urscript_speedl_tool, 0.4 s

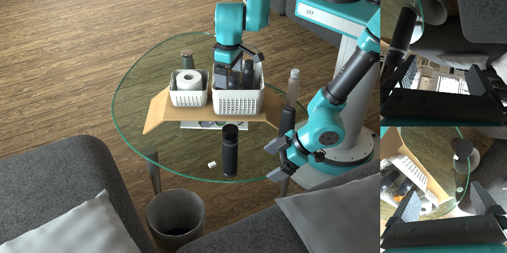R 77 674 1002, 0 100 -1, -47 -1 -88, 94. L 186 830 774, -67 73 8, -6 5 -100, 94. Camera 1031, -4 66 75, 100 6 0

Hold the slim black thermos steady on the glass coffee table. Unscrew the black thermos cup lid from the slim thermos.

speedl(in_tool([0.062, 0.106, 0.134, 0.00, 0.00, 1.00]), a=5) # right
rq_move(0) # right
speedl(in_tool([0.035, -0.162, 0.117, 0.39, -0.79, 0.37]), a=5) # left
rq_move(0) # left
